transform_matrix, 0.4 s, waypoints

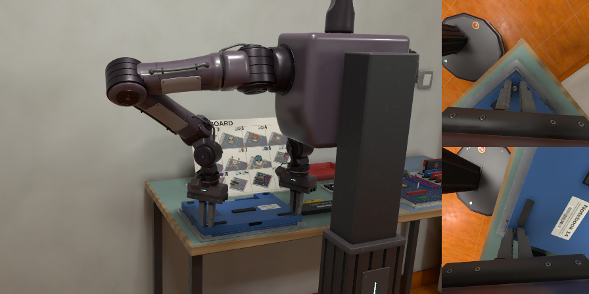R 233 -22 43, 0 0 -100, 90 43 0, 7. L 232 279 43, 0 0 -100, 74 67 0, 13. Base. Camera -906 702 570, 90 -36 -24, -37 -93 2
right matrix: -0.426 0.905 -0.003 0.233 0.905 0.426 -0.003 -0.022 -0.002 -0.004 -1.000 0.043; gripper: 0.007
left matrix: -0.674 0.739 0.000 0.232 0.739 0.674 -0.004 0.279 -0.003 -0.002 -1.000 0.043; gripper: 0.013
base: 0.000 0.000 0.000

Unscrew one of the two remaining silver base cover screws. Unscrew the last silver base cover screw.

right matrix: -0.252 0.968 0.003 0.232 0.968 0.252 -0.007 -0.022 -0.008 0.001 -1.000 0.043; gripper: 0.022
left matrix: -0.519 0.855 -0.001 0.232 0.855 0.519 -0.005 0.279 -0.004 -0.003 -1.000 0.044; gripper: 0.023
